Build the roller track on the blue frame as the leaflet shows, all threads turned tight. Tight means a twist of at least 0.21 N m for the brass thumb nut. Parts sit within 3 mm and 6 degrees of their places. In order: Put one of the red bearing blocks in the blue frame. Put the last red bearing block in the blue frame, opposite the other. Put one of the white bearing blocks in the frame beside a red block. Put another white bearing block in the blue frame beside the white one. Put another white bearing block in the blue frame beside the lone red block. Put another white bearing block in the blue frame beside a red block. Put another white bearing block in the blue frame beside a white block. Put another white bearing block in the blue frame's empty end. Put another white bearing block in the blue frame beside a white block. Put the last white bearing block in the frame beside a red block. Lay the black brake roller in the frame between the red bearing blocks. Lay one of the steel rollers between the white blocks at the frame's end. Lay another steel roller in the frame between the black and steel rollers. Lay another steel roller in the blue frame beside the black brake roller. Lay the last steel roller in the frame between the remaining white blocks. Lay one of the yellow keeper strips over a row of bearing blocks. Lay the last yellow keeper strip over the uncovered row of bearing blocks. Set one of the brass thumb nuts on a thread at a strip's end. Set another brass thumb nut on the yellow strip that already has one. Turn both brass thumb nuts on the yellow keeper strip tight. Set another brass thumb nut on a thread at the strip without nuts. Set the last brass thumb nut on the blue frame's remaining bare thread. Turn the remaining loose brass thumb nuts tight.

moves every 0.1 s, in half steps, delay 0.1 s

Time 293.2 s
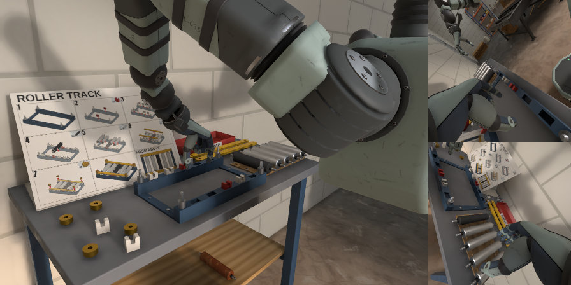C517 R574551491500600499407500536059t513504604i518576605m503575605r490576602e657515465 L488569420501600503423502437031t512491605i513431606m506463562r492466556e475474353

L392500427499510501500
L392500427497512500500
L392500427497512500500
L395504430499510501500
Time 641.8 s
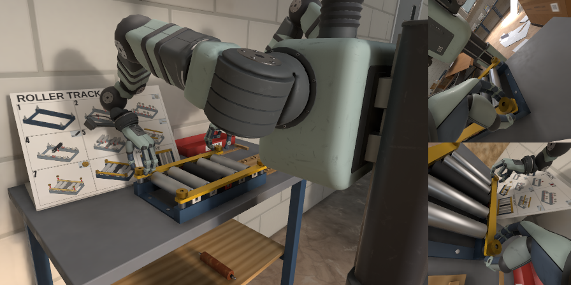C517 R505580488500600500403500477036t513515604i520564605m505564605r491534555e565474482 L451580436500600500413500550036t513485604i520436605m506436605r492466555e463499404

L503498497500506500500t500492500i500508500m500508500
L503498497500506500500t500490500i500505500m500510500
L503498497500510500500t500497500i500505500m500505500
L501500496501522499500t500501500i500501500m499500500
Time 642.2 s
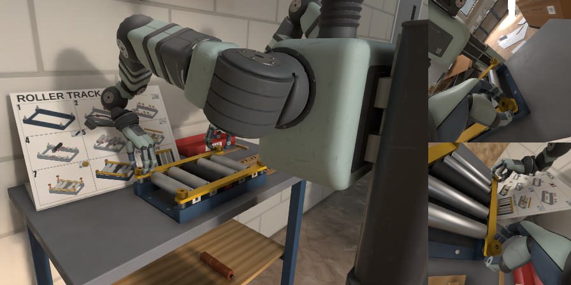C517 R505580488500600500403500477036t513515604i520564605m505564605r491534555e565474482 L452580436500600500415500553022t513479604i520443605m506444605r492466555e465499405

L501500496501554499500t501488497i499508498m499504498r500500499
L500500497500586500500t502473490i498514495m499511495r500500497
L501498499501602501500t503473489i498515494m500513494
L501498496500600500500t502475491i498516495m500512496
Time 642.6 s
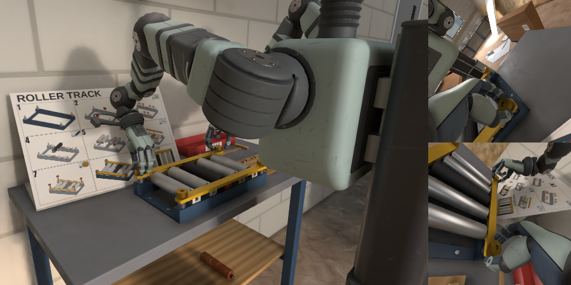C517 R505580488500600500403500477036t513515604i520564605m505564605r491534555e565474482 L452580436501600500440501580019t513477604i520444605m505445604r492466554e473496411

L501496496500564500500t502475490i498517494m500512495r500500498
Lt502473489i498518494m499513495r500500498
Lt502473489r500500498
Lt502476490i498516495m500511495r500500498
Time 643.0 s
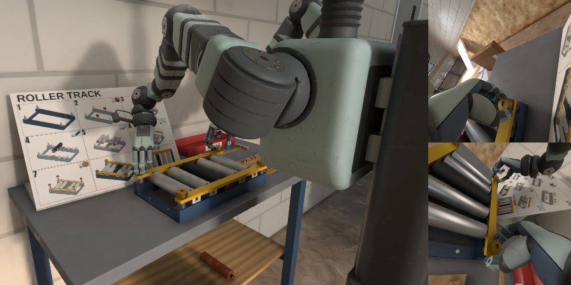C517 R505579488500600500403500477036t513515604i520564605m505564605r491534555e565474482 L452580436500600499483501599018t513476604i520444605m505447604r492466551e484492415

L500498497t502478492i498514496m501509496r500500498
Lr500500498
L500498497500502500500t501489497i499507498m500505498r500500499
L500498497500504500500t499500500i500500499m499501500r500500501
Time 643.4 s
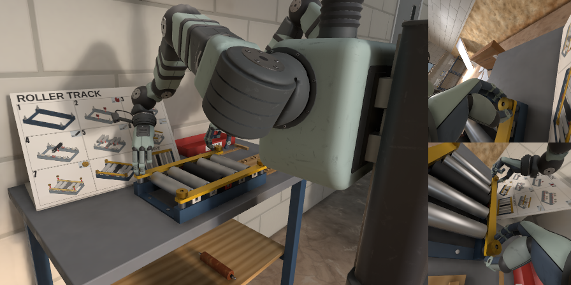C517 R505580488500600500403500477036t513515604i520564605m505564605r491534555e565474482 L452580436500600500483500599018t513476604i520444606m505446605r492466549e484492415

L500498497500500500500t500501500m499500500
L500498497500494500500i500499500
L500500497500466500500t500500499m500500499
L500500497501424501500t500501499i500499500m500499499
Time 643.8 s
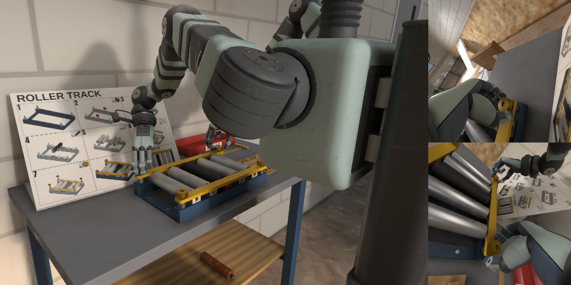C517 R505580488500600500403500477036t513515604i520564605m505564605r491534555e565474482 L452580436500600499480501598022t513478604i520442605m504445605r492466550e482493415

L500500497501396501500t500505500i500496500m500495500
L500500497500386500500t500508500i500493499m500491500r500500503
L501498496500410500500t500507501i499493500m501491500r500500504
L501498496500454500500t500503500i500497500m501496500r500500504
